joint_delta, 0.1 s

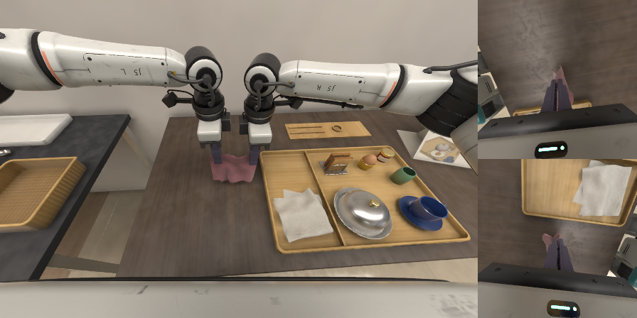R joints 92 20 -93 93 -88 87 161, 456 -45 963, 0 0 -100, -100 -4 0, 3. L joints 104 22 -105 96 -78 79 164, 452 64 975, 0 0 -100, 100 4 0, 5. Torso joints 398. Base. Head 0 52. Camera 145 0 1360, 62 0 -78, 0 -100 0

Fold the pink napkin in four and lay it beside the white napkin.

R502498500498501504499497 L501500502495505505499497 B500500500 E501500
